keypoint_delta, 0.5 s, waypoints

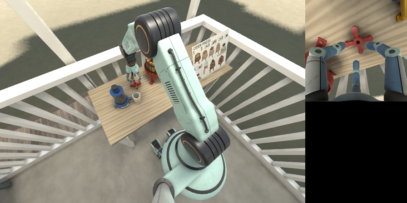R -140 625 531, 1 100 0, -91 1 41, 56, tips 0 -36 146, 31 18 147, -31 18 147. Base. Camera 714, 0 89 47, 100 0 0

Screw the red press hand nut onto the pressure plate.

R508564494502499496493499498i500500500m500500500 B500500500
